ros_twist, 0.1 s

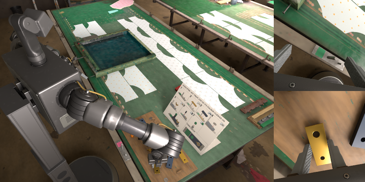R 322 -476 786, 0 0 -100, 76 -65 0, 33. L 429 427 939, 50 -18 -85, 0 -98 20, 110. Base. Camera -140 -758 1960, 51 50 -70, 69 -72 -1

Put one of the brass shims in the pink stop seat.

right_twist: {linear: {x: 0.003, y: 0.009, z: 0.182}, angular: {x: 0.00, y: 0.01, z: 0.09}}
right_gripper: {position: 0.000}
left_twist: {linear: {x: 0.000, y: 0.000, z: 0.000}, angular: {x: 0.00, y: 0.00, z: 0.00}}
left_gripper: {position: 0.110}
cmd_vel: {linear: {x: 0.000, y: 0.000}, angular: {z: 0.00}}
